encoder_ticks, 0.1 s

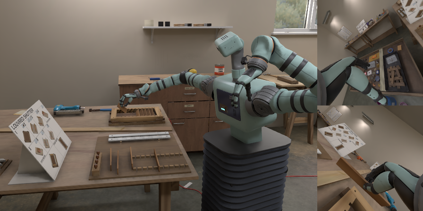R joints -13 91 2 76 -2 22 84, 497 -642 930, 55 3 -83, 83 -1 55, 1, tips 13 32 104, 20 46 105, 6 46 105. L joints 150 117 -90 127 145 -130 104, 342 373 1200, 0 0 -100, -94 -34 1, 81, tips 13 10 103, 18 -89 104, 3 -90 105. Torso joints 200. Base. Camera 940 1081 1441, -36 -89 -28, -93 38 0
1904,3087,2072,2909,2023,2297,3002,1,13,32,104,20,46,105,6,46,105,3750,3379,1030,3496,3703,563,3233,81,13,10,103,18,-89,104,3,-90,105,200,0,0,2048

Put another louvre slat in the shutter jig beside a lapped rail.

1885,3004,2149,2862,2044,2240,2968,0,15,44,100,19,40,103,5,41,102,3750,3378,1029,3496,3702,564,3233,81,13,10,103,18,-89,104,3,-90,105,200,0,0,2048
